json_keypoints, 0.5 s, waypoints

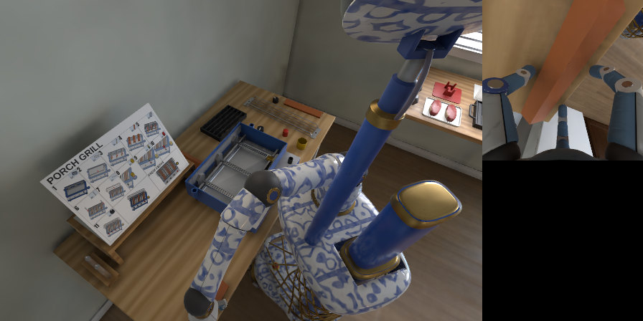R -142 540 23, 1 0 -100, -77 -64 0, 93, tips 0 -55 147, 47 27 147, -47 27 147. Base. Camera -313 508 1020, 59 -22 -77, -32 -95 3
{"arm": {"points": [-142.2, 540.6, 142.6, -97.9, 576.3, 22.7, -185.1, 503.8, 22.5], "thumb": [0.0, -55.1, 146.8], "index": [47.5, 27.3, 146.5], "middle": [-46.9, 27.1, 147.0]}, "base": [0.0, 0.0, 0.000]}

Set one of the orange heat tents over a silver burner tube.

{"arm": {"points": [-142.2, 539.9, 127.3, -99.4, 574.7, 7.5, -183.7, 504.6, 7.2], "thumb": [0.0, -52.1, 146.8], "index": [44.3, 25.2, 147.1], "middle": [-44.5, 25.0, 147.3]}, "base": [0.0, -0.1, 0.000]}
